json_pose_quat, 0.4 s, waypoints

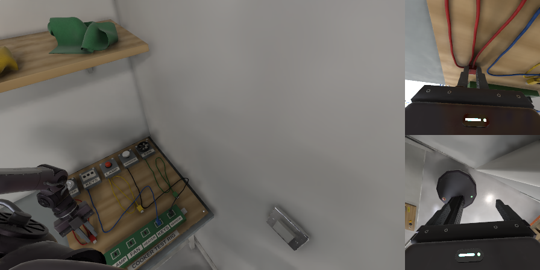R 166 -217 105, 0 0 -100, 0 -100 0, 110. L 186 507 19, -17 -47 -87, 94 -33 -1, 17. Base. Head 23 46. Camera 125 34 796, 64 27 -71, 39 -92 0
{"right": {"position": [0.166, -0.217, 0.105], "rotation": [0.001, 1.000, 0.000, 0.000], "gripper": 0.110}, "left": {"position": [0.186, 0.507, 0.019], "rotation": [0.148, 0.787, 0.560, -0.213], "gripper": 0.017}, "base": [0.000, 0.000, 0.000], "head": [0.400, 0.795]}

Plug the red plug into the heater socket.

{"right": {"rotation": [0.000, 1.000, 0.000, 0.000]}, "left": {"position": [0.193, 0.498, 0.054], "rotation": [0.156, 0.874, 0.452, -0.087], "gripper": 0.000}}
